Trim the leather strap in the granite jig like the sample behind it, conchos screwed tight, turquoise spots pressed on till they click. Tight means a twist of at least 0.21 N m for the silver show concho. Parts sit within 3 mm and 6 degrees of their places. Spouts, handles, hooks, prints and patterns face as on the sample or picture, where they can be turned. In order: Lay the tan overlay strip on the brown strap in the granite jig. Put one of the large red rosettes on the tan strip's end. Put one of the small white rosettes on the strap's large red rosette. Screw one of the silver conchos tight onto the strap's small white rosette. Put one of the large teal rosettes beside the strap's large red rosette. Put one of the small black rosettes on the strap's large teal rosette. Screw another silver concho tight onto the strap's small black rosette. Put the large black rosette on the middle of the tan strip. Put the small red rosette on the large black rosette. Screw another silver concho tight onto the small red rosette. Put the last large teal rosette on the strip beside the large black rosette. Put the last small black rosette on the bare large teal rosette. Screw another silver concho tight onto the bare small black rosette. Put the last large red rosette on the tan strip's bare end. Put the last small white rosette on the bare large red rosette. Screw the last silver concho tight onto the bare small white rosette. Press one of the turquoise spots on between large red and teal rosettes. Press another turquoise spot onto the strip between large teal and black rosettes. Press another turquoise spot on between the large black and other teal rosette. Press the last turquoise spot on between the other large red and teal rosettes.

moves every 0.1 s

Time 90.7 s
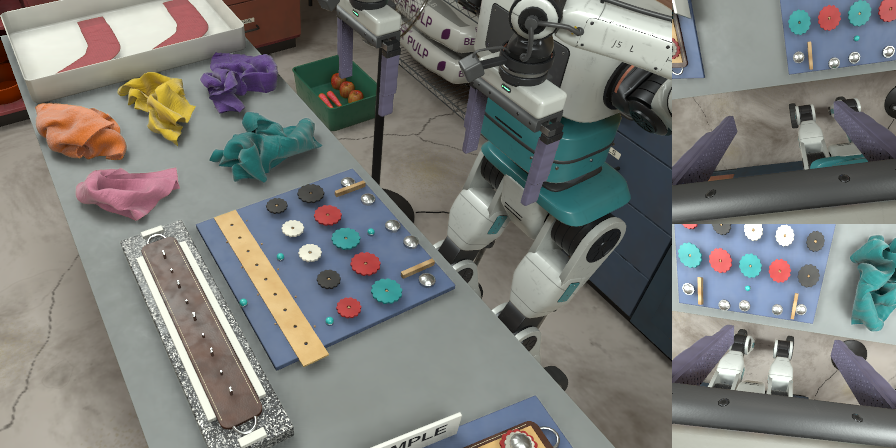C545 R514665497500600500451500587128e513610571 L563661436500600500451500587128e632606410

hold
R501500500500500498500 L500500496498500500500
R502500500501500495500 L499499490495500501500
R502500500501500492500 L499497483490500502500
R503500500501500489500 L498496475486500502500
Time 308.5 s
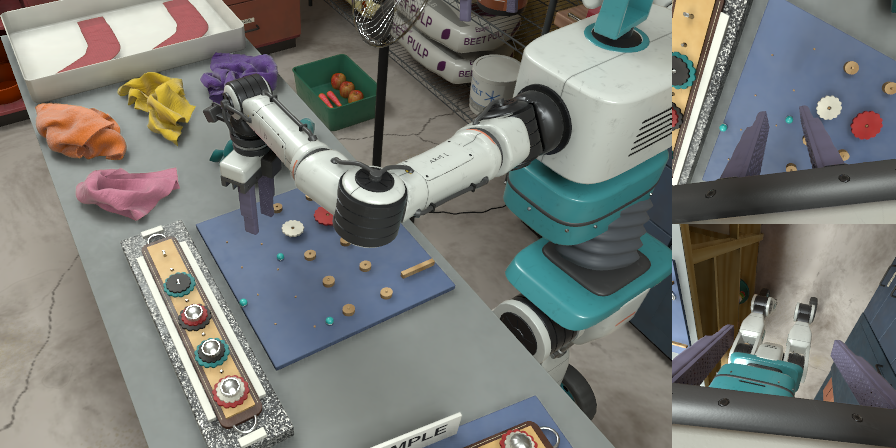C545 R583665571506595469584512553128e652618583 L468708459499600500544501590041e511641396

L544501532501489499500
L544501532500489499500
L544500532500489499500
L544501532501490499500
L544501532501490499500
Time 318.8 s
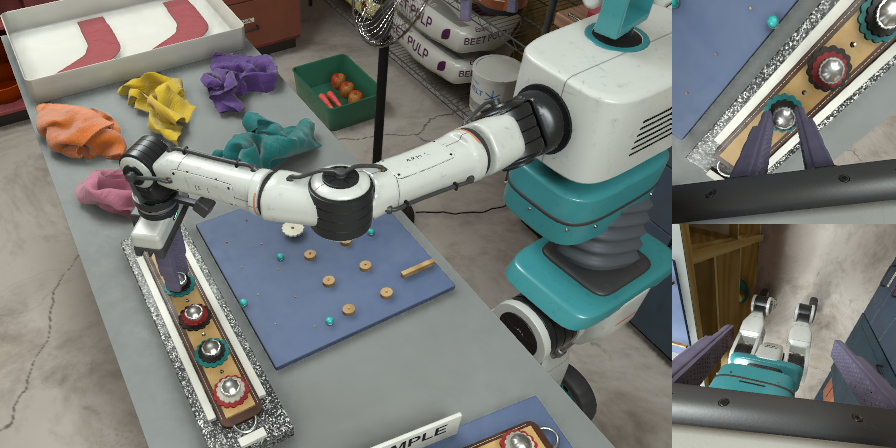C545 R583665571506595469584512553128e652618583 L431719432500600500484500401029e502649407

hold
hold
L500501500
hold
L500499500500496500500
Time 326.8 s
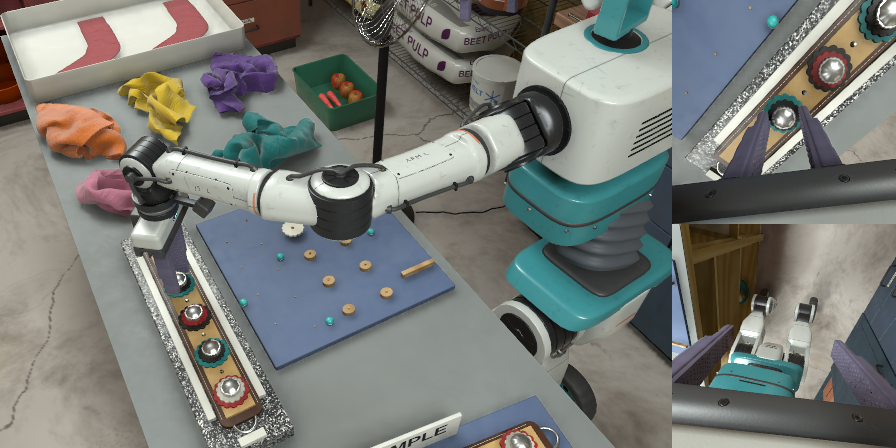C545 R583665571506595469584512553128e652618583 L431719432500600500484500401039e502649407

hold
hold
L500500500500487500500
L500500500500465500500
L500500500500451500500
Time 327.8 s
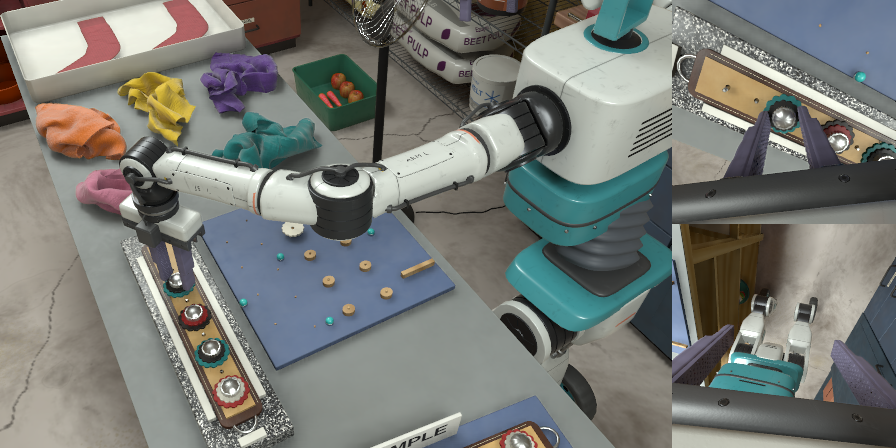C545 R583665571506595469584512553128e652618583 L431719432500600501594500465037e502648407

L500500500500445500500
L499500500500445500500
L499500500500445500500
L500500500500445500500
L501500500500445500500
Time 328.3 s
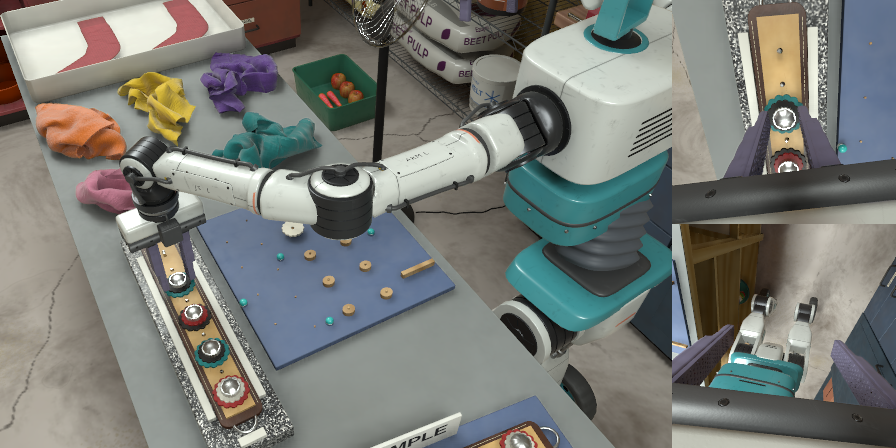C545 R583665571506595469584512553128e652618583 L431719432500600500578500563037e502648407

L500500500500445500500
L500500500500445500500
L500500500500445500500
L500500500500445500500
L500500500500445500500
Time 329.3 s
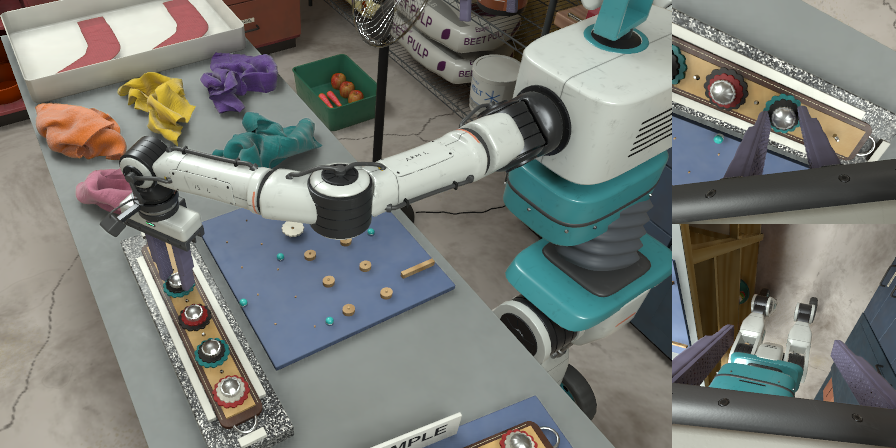C545 R583665571506595469584512553128e652618583 L431719432500600500408500538037e502648407

L500500500500445500500e500503499
L500500500500445500500
L500500501500445500500
L500500500500445500500
L500500500500445501500
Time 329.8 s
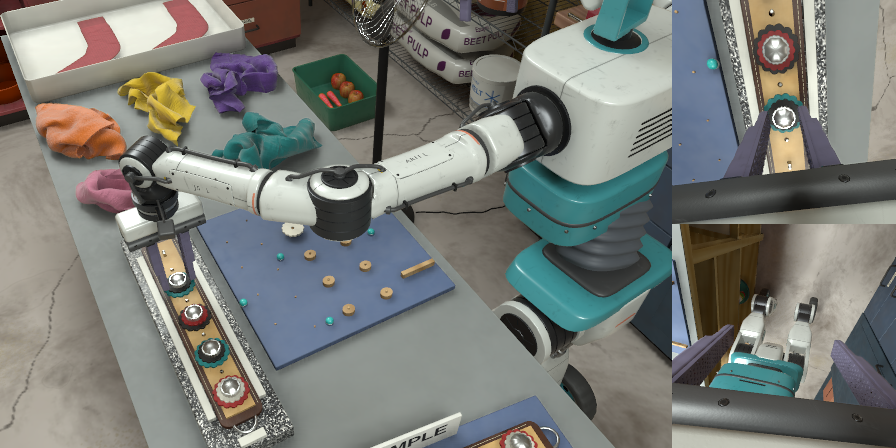C545 R583665571506595469584512553128e652618583 L431719432500600500420500440037e502649407

L500500500500457501500
L500500500500479500500
L500500500
hold
L500500500500501500463
hold
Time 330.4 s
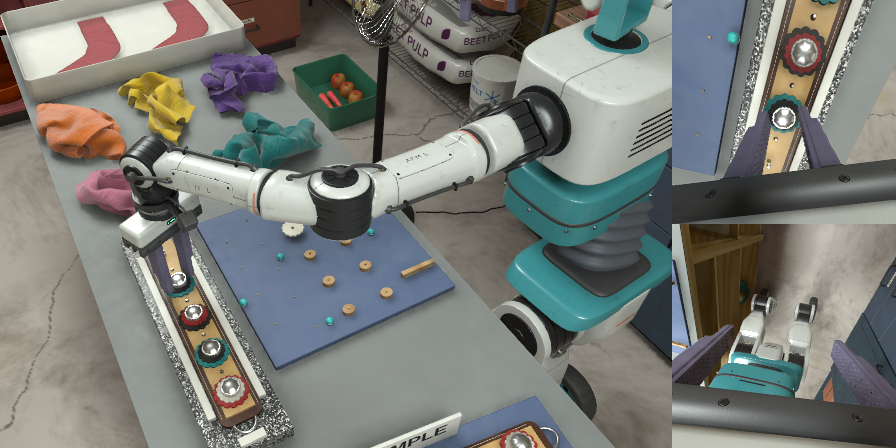C545 R583665571506595469584512553128e652618583 L431719432500600500440500420037e502649407

hold
hold
hold
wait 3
L500500500500523500500
L500500500500546500500
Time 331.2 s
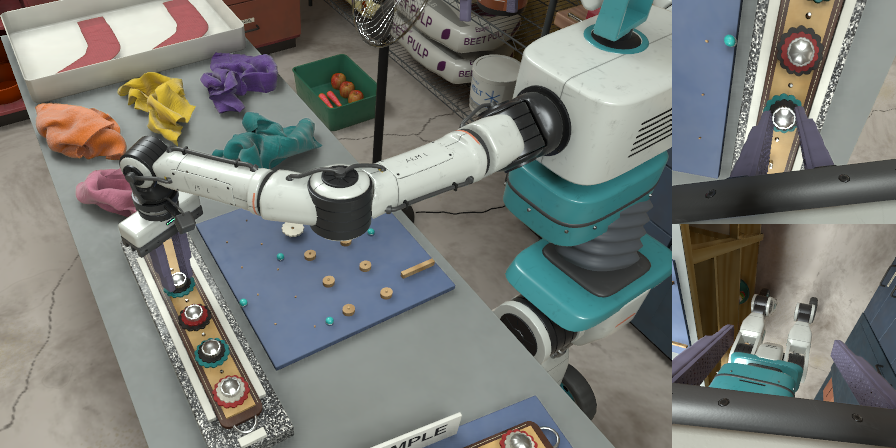C545 R583665571506595469584512553128e652618583 L431719432500600500430500429029e502649407

L500500500500554500500
L500500500500554500500
L500500500500555500500
L500500500500555500500
L500500500500555500500
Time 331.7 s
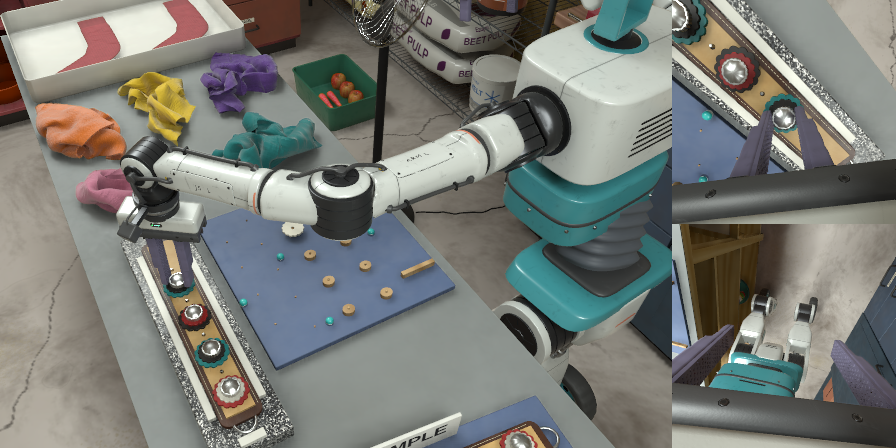C545 R583665571506595469584512553128e652618583 L431719432500600500403500523029e502648406

L500500500500555500500
L500500500500555500500
L500500500500555500500
L500500500499555500500
L500500500499555500500
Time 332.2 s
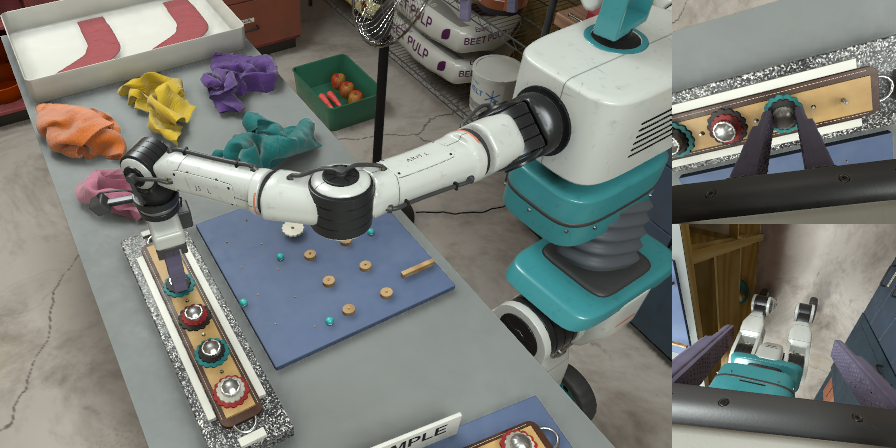C545 R583665571506595469584512553128e652618583 L431719432500600501470499596029e502648406

L500500500499555500500
L500500500499555500500
L500500500499555500500
L500500500499555500500
L500500500499555500500
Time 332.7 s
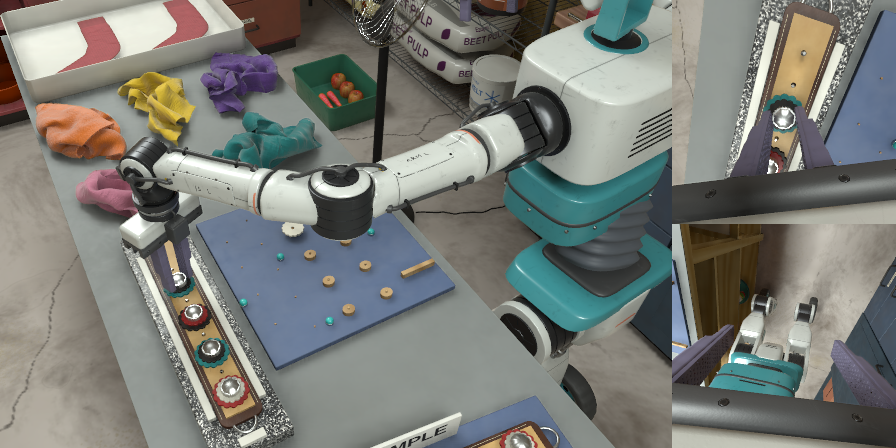C545 R583665571506595469584512553128e652618583 L431719432500600501567500574029e502648406

L500500500499555500500
L500500500500555500500
L500500500500555500500
L500500500500555500500
L500500501500555500500
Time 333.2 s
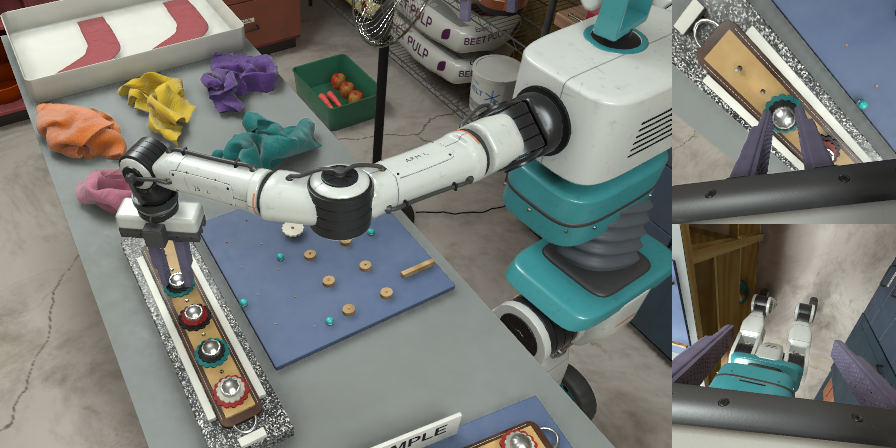C545 R583665571506595469584512553128e652618583 L431720432501600500598500480029e502649407

L500500500500555500500
L500500500500555500500
L500500500500555500500
L500500500500555500500
L500500500500555500500
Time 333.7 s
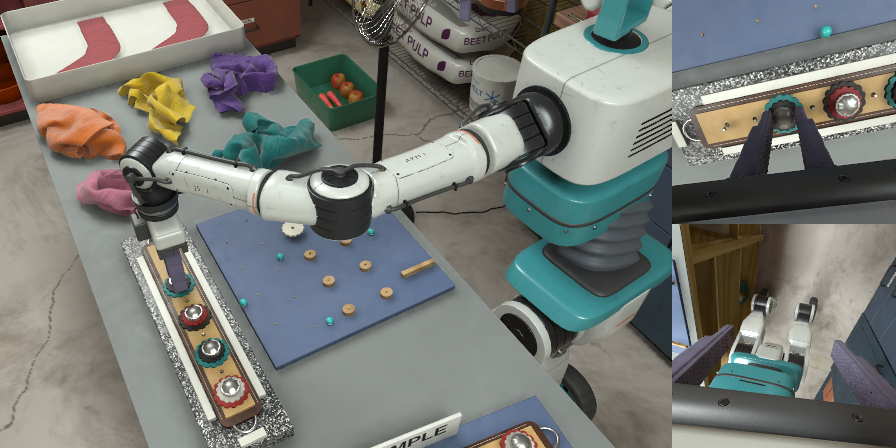C545 R583665571506595469584512553128e652618583 L431720432500600500532500405029e502649407

L500500500500551500500
L500500500500532500500
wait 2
L500500500500500500500
hold
L500500500500500500510
L500500500500500500508
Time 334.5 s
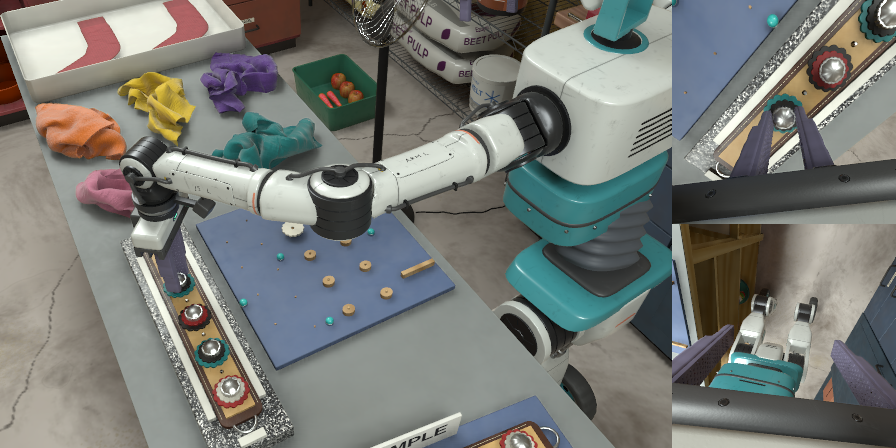C545 R583665571506595469584512553128e652618583 L431720432500600500484500401029e502649407

hold
hold
hold
hold
L500500500500496500500
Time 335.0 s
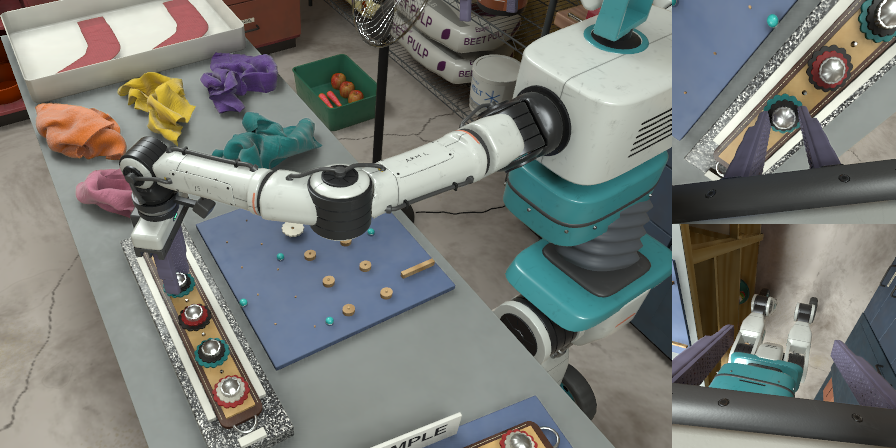C545 R583665571506595469584512553128e652618583 L431720432500600500485500401037e502649407

L500500500500477500500
L500500500500457500500
L500500500500447500500
L500500500500445500500
L500500500500445500500
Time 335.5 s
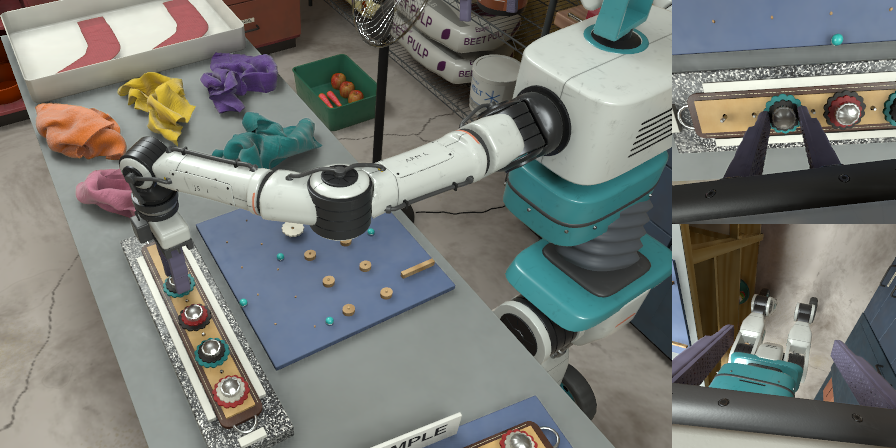C545 R583665571506595469584512553128e652618583 L431720432500600500564500423037e502649407

L500500500500445500500
L500500500500445500500
L500500500500445501500
L500500500500445501500
L500500500500445500500
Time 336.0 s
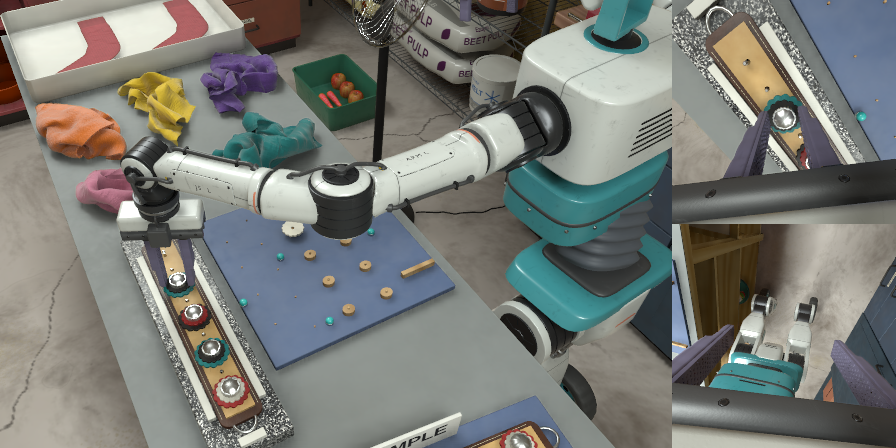C545 R583665571506595469584512553128e652618583 L431720432500600500599500516037e502648406

L500500500500445500500
L500500500500445500500
L500499500500445500500
L500500500501445500500
L500500500501446500500
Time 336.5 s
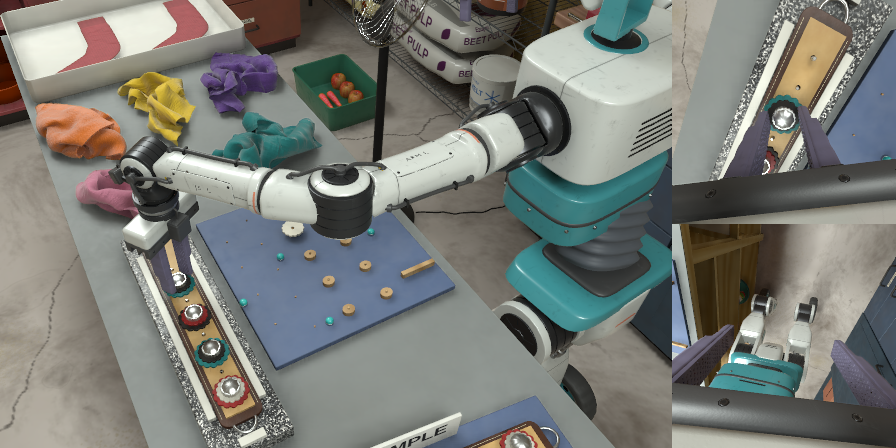C545 R583665571506595469584512553128e652618583 L431720432500600500537500593037e502648407

L500500500500446500500
L500500500500445500500e499504499
L500500500500445500500
L500499501500445500500
L501500500500445500500
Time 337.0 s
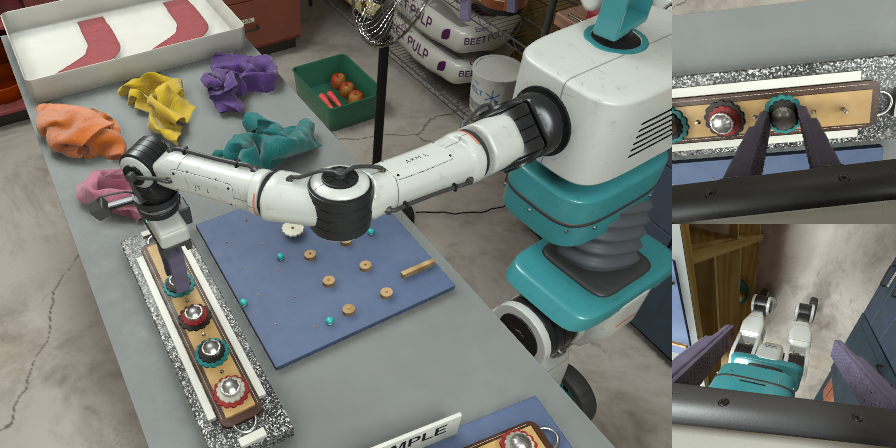C545 R583665571506595469584512553128e652618583 L431719432500600500439500579037e502649407

L500500500500445500500
L500500499501445500500
L500500500501445500500
L500500500500445500500
L500500500500445500500
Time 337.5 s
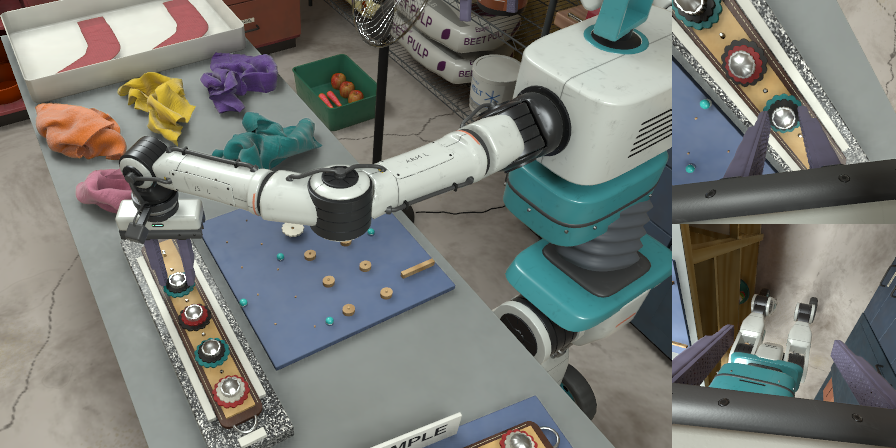C545 R583665571506595469584512553128e652618583 L431719432500600500401500488037e502649407

L500500500500445500500
L500500500500445500500
L500500500500449500500
L500500500500468500500
hold
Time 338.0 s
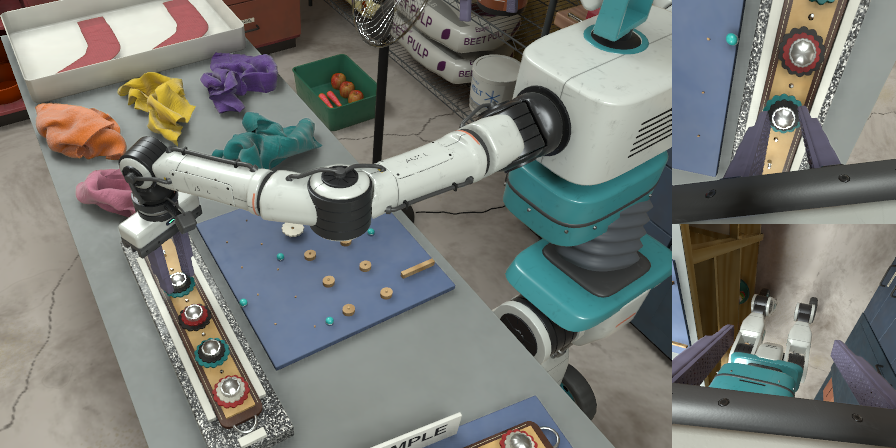C545 R583665571506595469584512553128e652618583 L431719432500600500440500420037e502649407

hold
L500500500500500500463
hold
hold
hold
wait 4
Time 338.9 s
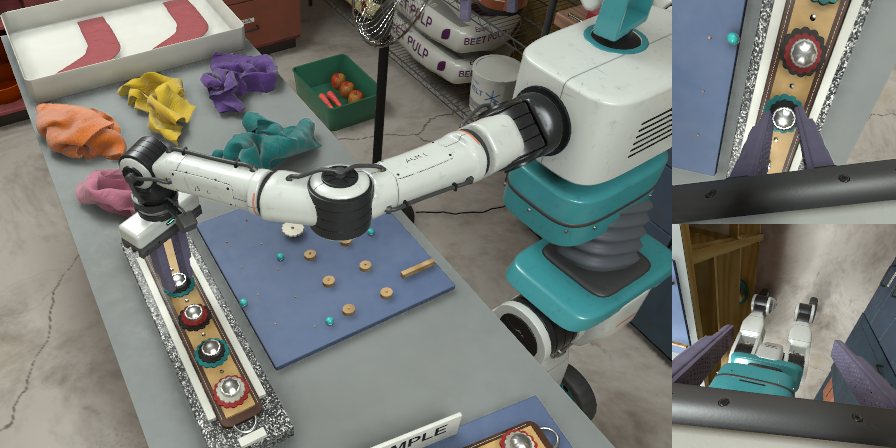C545 R583665571506595469584512553128e652618583 L431719432500600500440500420029e502649407

L500500500500523500500
L500500500500546500500
L500500500500555500500
L500500500500555500500
L500500500500555500500
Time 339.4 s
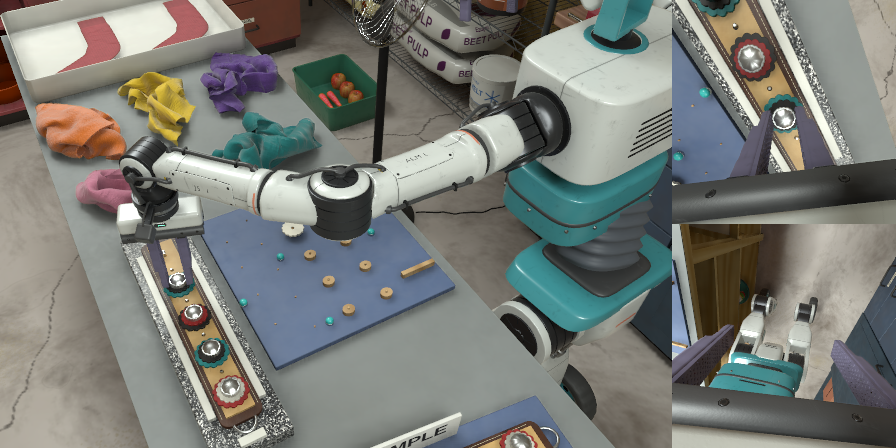C545 R583665571506595469584512553128e652618583 L431719432500600500400500493029e502649407

L500500500500555500500
L500500500500555500500
L500500500500555500500
L500500500500555500500
L500500500500555500500
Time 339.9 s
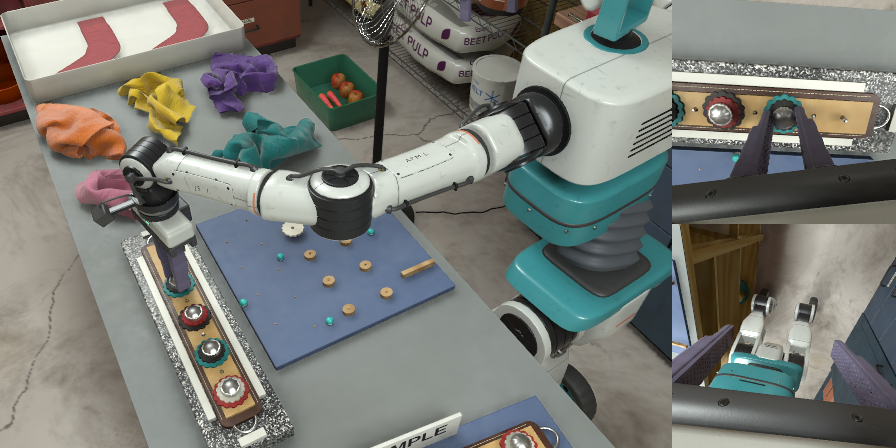C545 R583665571506595469584512553128e652618583 L431719432500600500443500582029e502648407

L500500500500554500500
L500500500500554500500
L500500500500555500500
L500500500500555500500
L500500500500555500500
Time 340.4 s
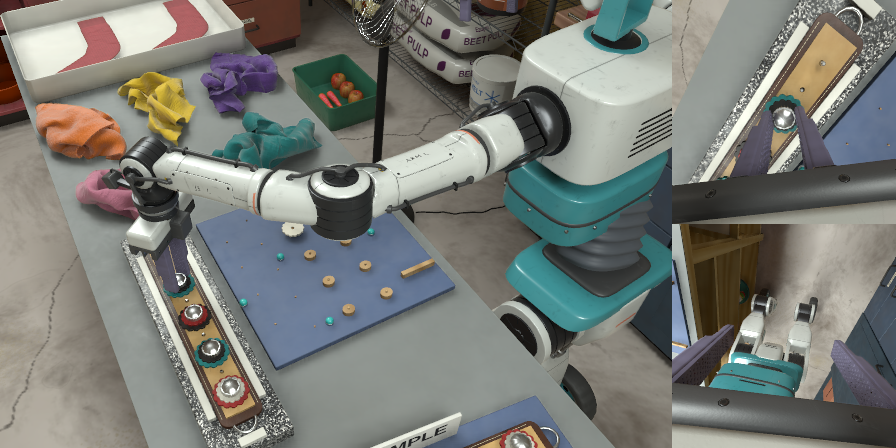C545 R583665571506595469584512553128e652618583 L431720432500600500541500591029e502648407

L500500500500555500500
L500500500500555500500
L500500500500555500500
L500500500500555500500
L500500500500555500500
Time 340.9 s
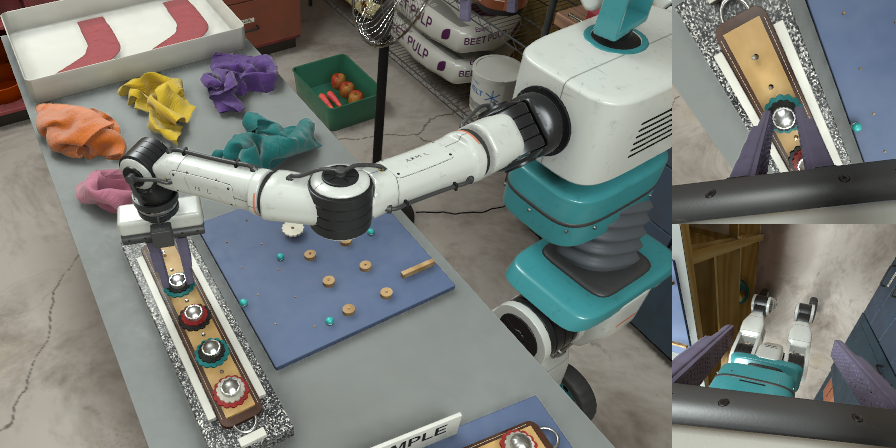C545 R583665571506595469584512553128e652618583 L431720432500600501599500511029e502648407

L500500500499555500500
L500500500499555500500
L500500500500555500500
L500500500500555500500
L500500500500555500500
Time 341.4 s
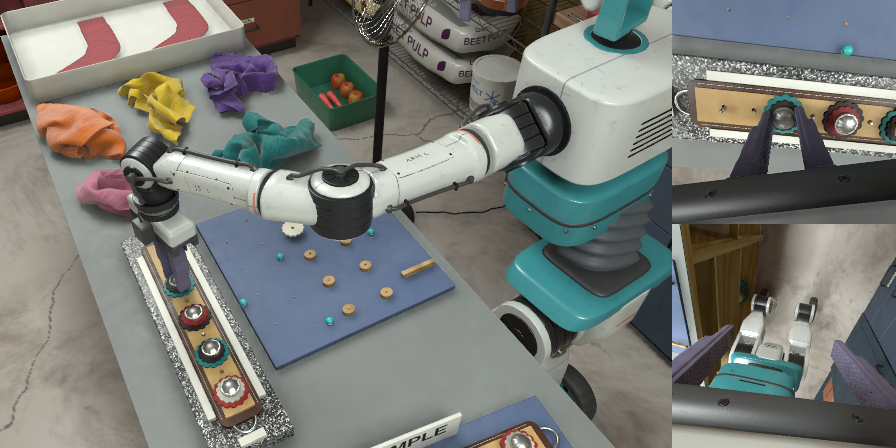C545 R583665571506595469584512553128e652618583 L431720432500600500561500421029e502648407

L500500500500552500500
L500500500500533500500
L500500500500513500500
hold
hold
L500500500500501500510
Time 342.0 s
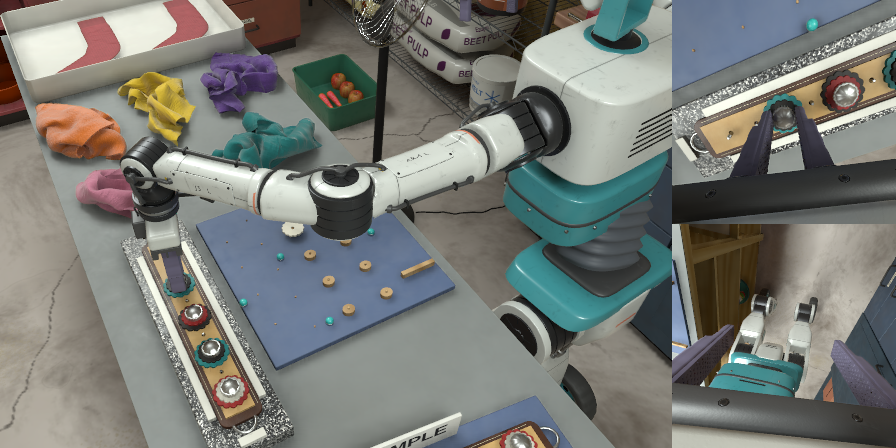C545 R583665571506595469584512553128e652618583 L431720432500600500526500404029e502648407

L500500500500501500508
hold
hold
hold
hold
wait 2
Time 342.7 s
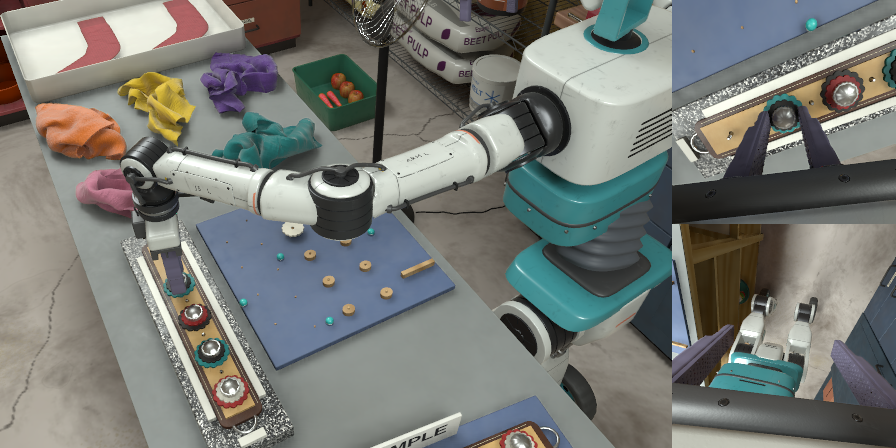C545 R583665571506595469584512553128e652618583 L431720432500600500525500403037e502648407

L500494500500499500500
L501488501500497500500
L506482504500492500500
L512480508500488500528e504493493
L519482514500484500500e509491489
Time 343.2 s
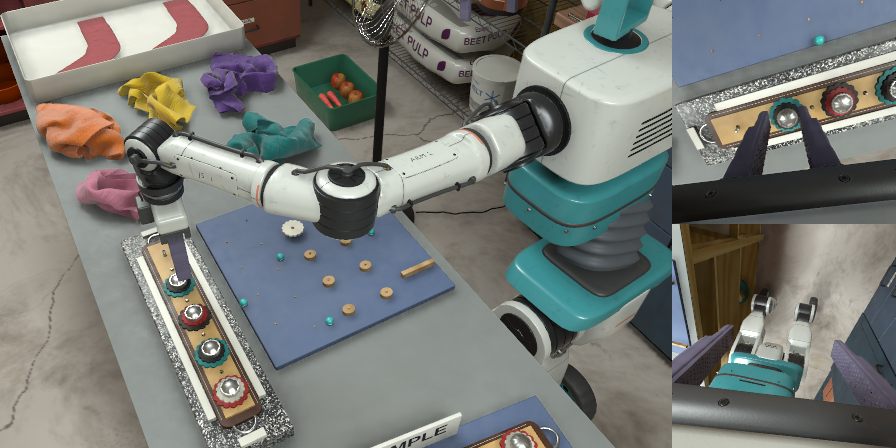C545 R583665571506595469584512553128e652618583 L434712434500600500539500408037e503646405

L525487519500482500500
L530493522500481499500
L530497522501481499500
L530499522501481499500
L530500522500481499500
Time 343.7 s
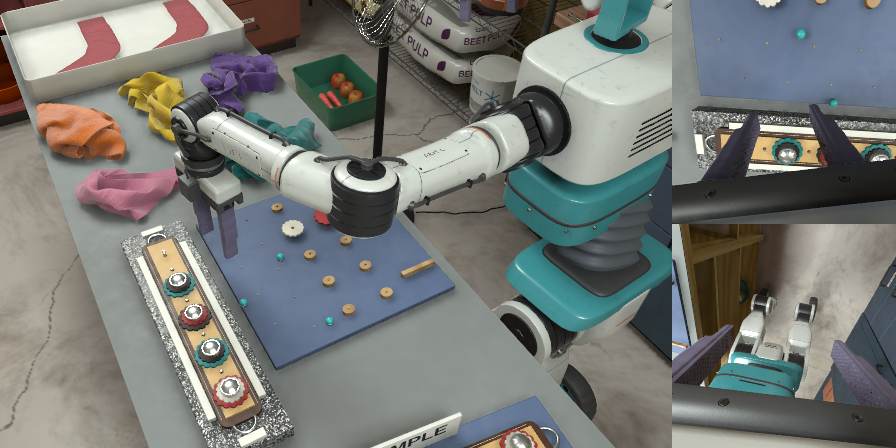C545 R583665571506595469584512553128e652618583 L450709446500600500569500427065e509639399

L530500523500481500500
L530500522501481500500
L530500522501481499500
L530500522501481499500
L530500523500481499500
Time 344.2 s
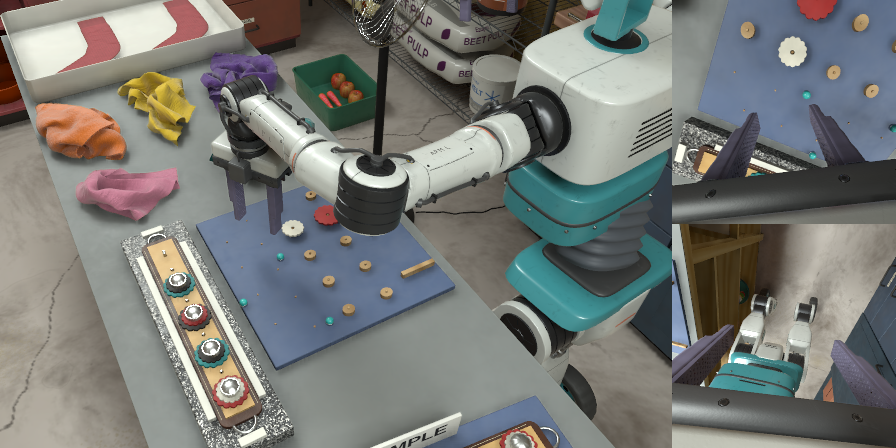C545 R583665571506595469584512553128e652618583 L467709458499600500590501456065e511636397

L530500522500481499500
L530500522500481499500
L530501522501481500500
L530503523501481500500
L530505523500481499500
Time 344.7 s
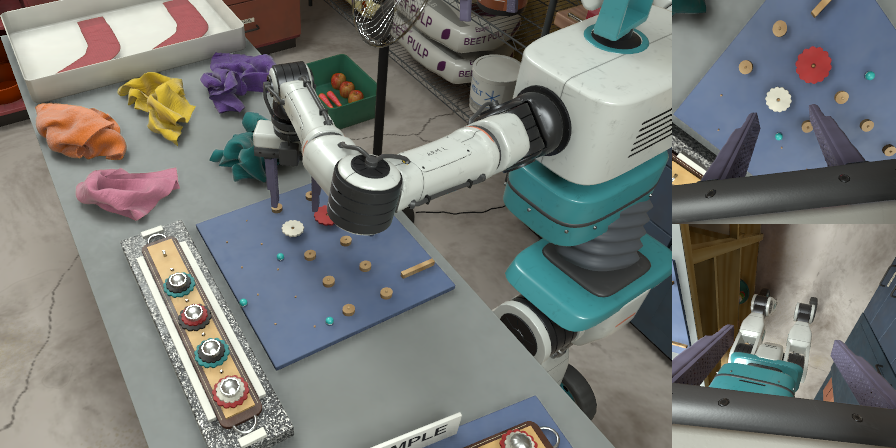C545 R583665571506595469584512553128e652618583 L483709470499600500600501490065e509638399

L529509522500480499500
L527512520501481499500
L523517517501482500500
L519521514500484500500
L512520509500488499500
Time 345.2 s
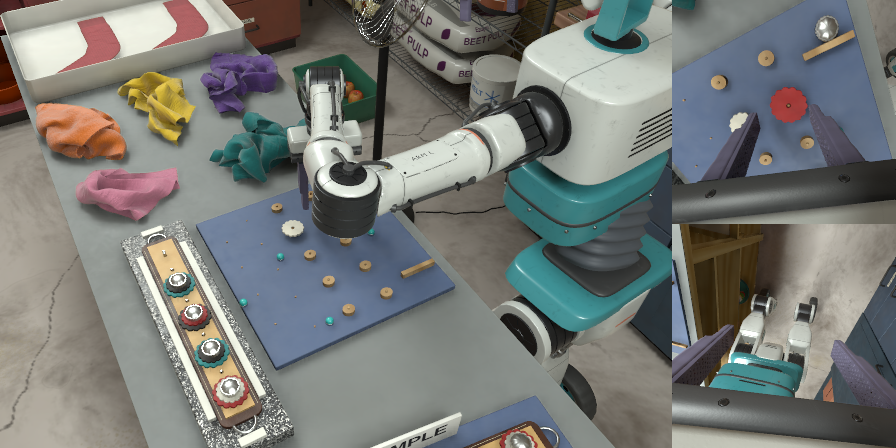C545 R583665571506595469584512553128e652618583 L496718480500600500597501523065e503645405

L506517505501492499500
L502512502
L501508500
L500504500
hold
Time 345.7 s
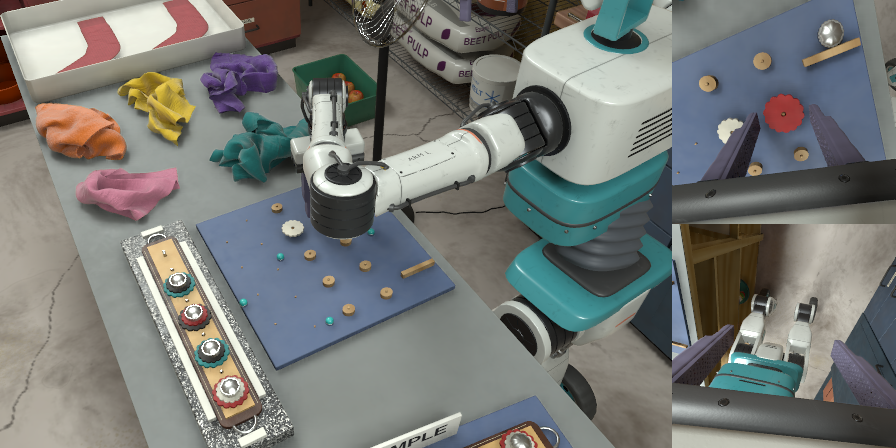C545 R583665571506595469584512553128e652618583 L497723481500600500596500527065e503647406

hold
L500505500
L500510499
L500510499
L499507500
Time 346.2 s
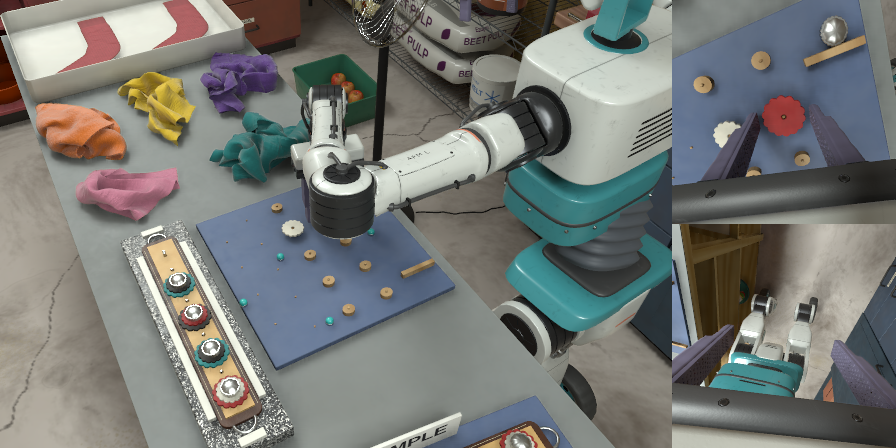C545 R583665571506595469584512553128e652618583 L497726480500600500596500527065e502647406

hold
L500501500
L501500500499500500489
hold
hold
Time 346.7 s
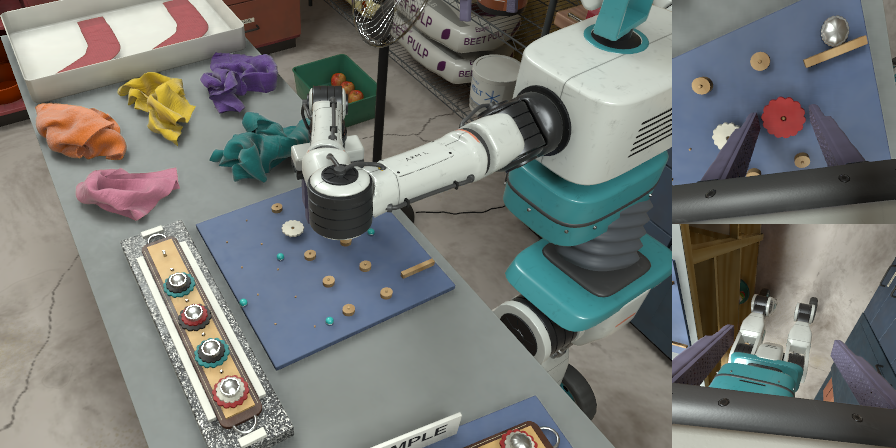C545 R583665571506595469584512553128e652618583 L497727481500600500596500527063e502648407

L499500500
hold
L500500500500500500497
L501500500500500500490
hold
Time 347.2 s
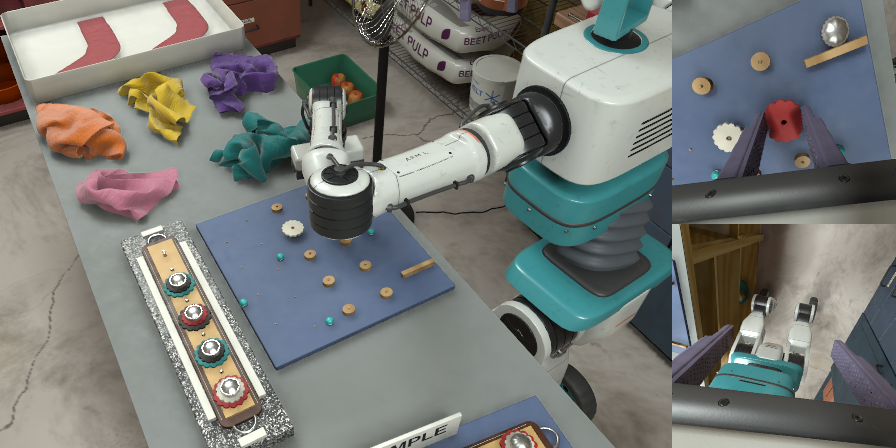C545 R583665571506595469584512553128e652618583 L497727481500600500596500527045e502648407

L500500500500500500509
hold
hold
hold
hold
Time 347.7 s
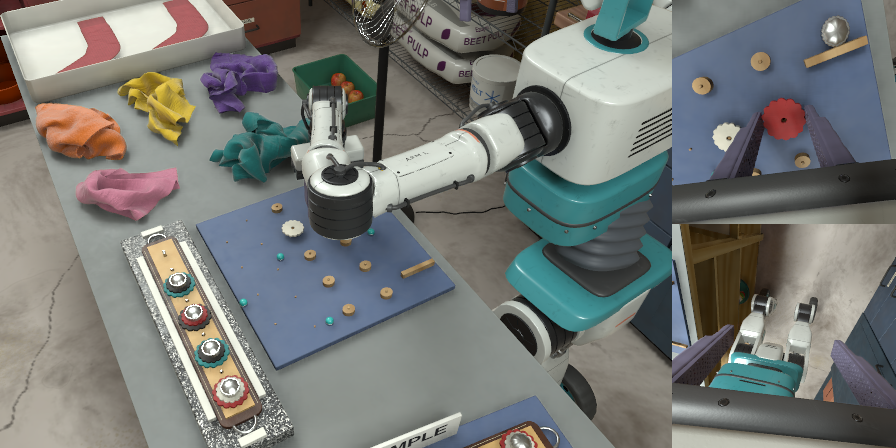C545 R583665571506595469584512553128e652618583 L497727481500600500596500527054e502648407

hold
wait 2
L500494500
L499486499
L495475498
L490467496
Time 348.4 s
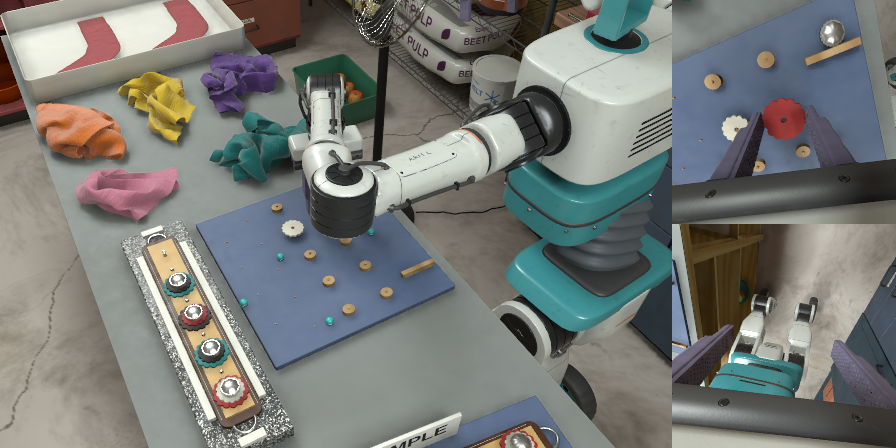C545 R583665571506595469584512553128e652618583 L495719480500600500596500527054e503647406

L477467491
L465472486
L457482482
L453492480
L451498480
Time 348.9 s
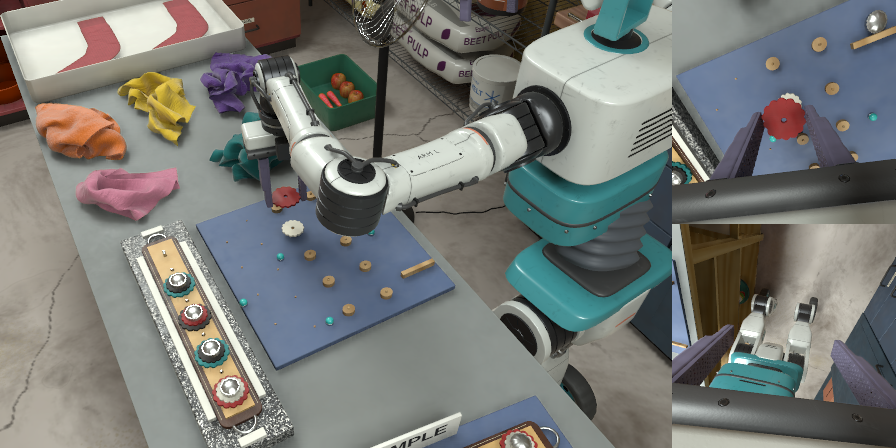C545 R583665571506595469584512553128e652618583 L474708471501600500596499527054e505642403

L451500480
L451500480
L450501480
L450501480
L450501480
